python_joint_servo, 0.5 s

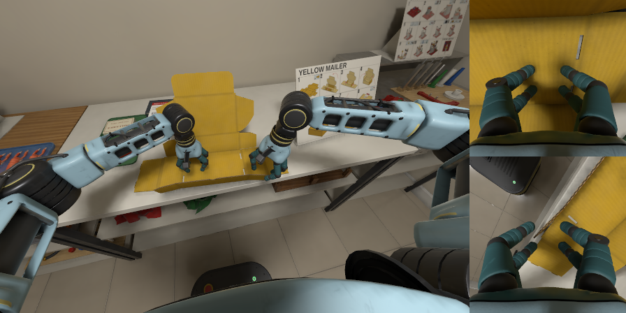R joints 101 59 -101 123 98 -76 26, 399 -163 82, 1 18 -98, 80 59 11, 36, tips 19 -26 131, 19 26 131, -19 26 131, -19 -26 131. L joints 76 24 -82 86 76 -90 -34, 506 70 18, 3 -1 -100, 7 100 0, 37, tips 18 26 131, 19 -27 131, -19 -26 131, -19 26 131. Torso joints 607. Base. Head -10 50. Camera 126 -16 503, 63 -11 -77, -18 -98 0
right.servo_j([1.767, 1.032, -1.770, 2.143, 1.709, -1.330, 0.446])
right.gripper.move(0.036)
right.move_thumb(0.019, -0.026, 0.131)
right.move_index(0.019, 0.026, 0.131)
right.move_middle(-0.019, 0.026, 0.131)
right.move_ring(-0.019, -0.026, 0.131)
left.servo_j([1.328, 0.426, -1.424, 1.498, 1.326, -1.577, -0.593])
left.gripper.move(0.037)
left.move_thumb(0.018, 0.026, 0.131)
left.move_index(0.019, -0.027, 0.131)
left.move_middle(-0.019, -0.026, 0.131)
left.move_ring(-0.019, 0.026, 0.131)
torso.move(0.607)
base.move(0.000, 0.000, 0.000)
head.move(-0.182, 0.878)

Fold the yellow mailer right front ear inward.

right.servo_j([1.666, 0.890, -1.829, 1.913, 1.656, -1.228, 0.274])
left.servo_j([1.312, 0.436, -1.438, 1.510, 1.307, -1.556, -0.587])
left.gripper.move(0.022)
left.move_thumb(0.020, 0.026, 0.132)
left.move_index(0.019, -0.018, 0.130)
torso.move(0.605)
